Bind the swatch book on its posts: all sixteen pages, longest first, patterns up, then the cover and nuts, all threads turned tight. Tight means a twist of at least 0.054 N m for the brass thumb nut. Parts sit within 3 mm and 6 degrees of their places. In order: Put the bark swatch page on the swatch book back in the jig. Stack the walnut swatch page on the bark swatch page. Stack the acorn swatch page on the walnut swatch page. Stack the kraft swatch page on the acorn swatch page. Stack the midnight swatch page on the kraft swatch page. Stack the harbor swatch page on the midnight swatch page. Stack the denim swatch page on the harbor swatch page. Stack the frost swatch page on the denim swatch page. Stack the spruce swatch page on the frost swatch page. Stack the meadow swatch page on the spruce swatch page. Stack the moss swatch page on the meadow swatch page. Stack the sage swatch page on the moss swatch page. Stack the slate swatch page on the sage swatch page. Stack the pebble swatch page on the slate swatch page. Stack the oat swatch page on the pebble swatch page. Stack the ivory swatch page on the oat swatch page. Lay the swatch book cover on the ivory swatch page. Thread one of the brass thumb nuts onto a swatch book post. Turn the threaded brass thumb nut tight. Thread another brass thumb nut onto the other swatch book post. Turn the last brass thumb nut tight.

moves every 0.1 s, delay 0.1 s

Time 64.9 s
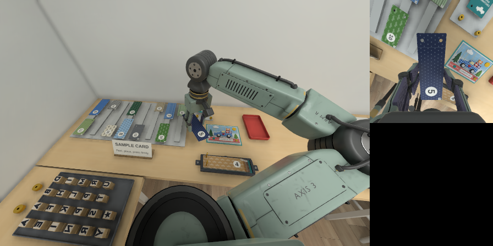C547 R519599335500600501582500558055e582554276 E496548

R540501465499468499500e514501442
R540502464499468499500e511502439
R541505464499467500500e506502437
R541512465499467500500e504512439
R538519467499469500500e500513441
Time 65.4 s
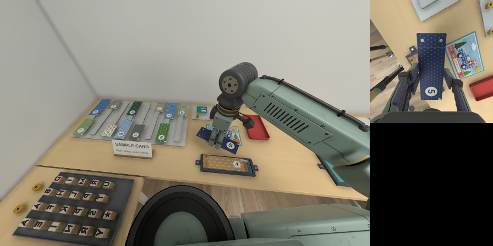C547 R538601318500600500542500591055e587557245 E496548

R531525473500474499500e498517452
R525526478500479499500e498522463
R515521487500487499500e499519480
R509514493500493500500
R503507497500497500500
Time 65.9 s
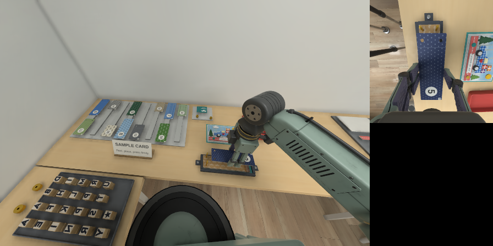C547 R549613308500600500511500599055e587566228 E496548

hold
R500500500
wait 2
R495500501
R491500501
R487500502
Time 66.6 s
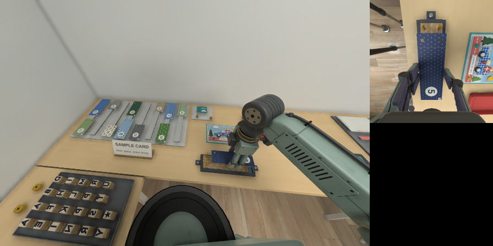C547 R547613308500600501510499599055e587566228 E496548

R485500502
R487501501
R491501501
R495501500
R497501500
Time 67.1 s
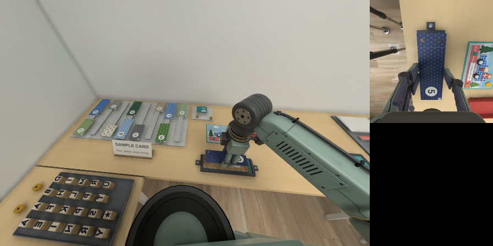C547 R542613309500600501510499599055e588566232 E496548

R499502500
R499504500
R500507500
R500510500
R500514500e500504499
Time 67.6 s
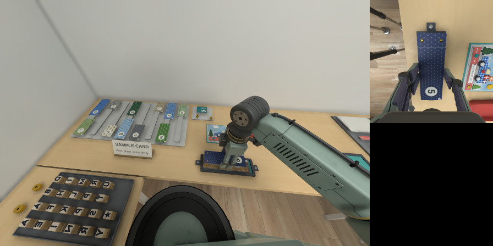C547 R541617309500600500510500599055e588567232 E496548

R500518500e500506499
R500518500e500507500
R500514500
R500509500
R500505500500500500510
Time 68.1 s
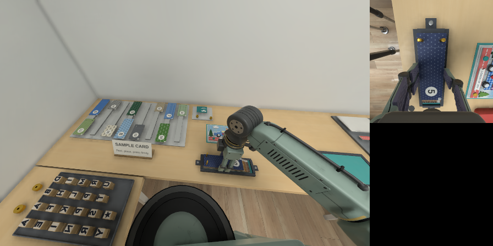C547 R541624309500600500510500599055e588570232 E496548

R500502500500500500505
hold
hold
hold
hold
R500494500
